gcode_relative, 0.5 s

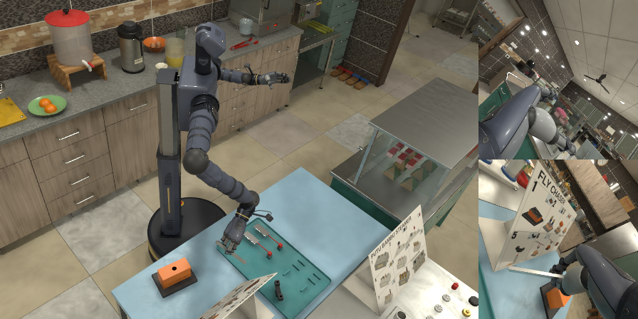R 205 -659 961, -34 -18 -92, -21 -94 26, 2, tips 13 36 124, 26 51 126, 8 55 125, -10 41 58, -20 38 54. L 463 314 1170, 50 -86 9, -80 -50 -33, 96, tips 15 12 123, 21 -106 124, 4 -106 125, -13 -107 122, -28 -104 102. Base. Camera 115 -1612 2308, 7 74 -67, 100 -1 9

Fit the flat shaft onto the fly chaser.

T1 G91 G1 X-87.5 Y-6.4 Z18.8 A1.1 B18.5 C9.8 S0.0
